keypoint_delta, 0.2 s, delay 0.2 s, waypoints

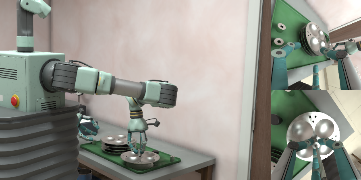R 32 521 1585, 12 98 -13, -56 -4 -83, 15, tips 0 -15 146, 14 7 146, -14 8 146. L -195 494 1791, 90 43 -7, 43 -90 -3, 72, tips 0 22 147, 47 -27 146, -47 -28 147. Base. Camera 594, 0 15 99, 100 -2 0

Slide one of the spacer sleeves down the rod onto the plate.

R501499500492500489507501511t500500499i499500500m500499500 L510510500495510500505490500t500516500i486508500m514508500 B500500500
